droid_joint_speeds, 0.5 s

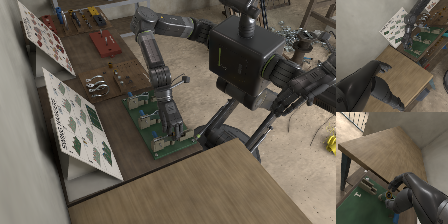R joints 122 17 -111 90 116 -40 -12, 521 64 69, 5 -2 -100, 26 97 0, 29, tips 15 25 124, 24 68 126, 7 69 125, -10 42 63, -21 38 58. L joints 128 81 -55 108 114 -108 12, 326 367 311, 0 0 -100, -87 49 0, 96, tips 15 12 123, 21 -106 124, 4 -106 125, -13 -107 122, -28 -104 102. Torso joints 172. Base. Camera 999 546 861, -48 -52 -71, -75 67 2

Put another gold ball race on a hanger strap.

[0.09, 0.16, 0.02, 0.12, 0.06, -0.07, -0.05, 0.67, 0.002, -0.001, 0.000, 0.000, 0.005, 0.000, 0.000, 0.004, 0.000, 0.000, -0.002, 0.002, -0.001, 0.000, 0.002, 0.02, -0.01, 0.01, -0.01, 0.00, -0.02, 0.01, 0.00, 0.000, 0.000, 0.000, 0.000, 0.000, 0.000, 0.000, 0.000, 0.000, 0.000, 0.000, 0.000, 0.000, 0.000, 0.000, -0.004, 0.000, 0.000, 0.000]
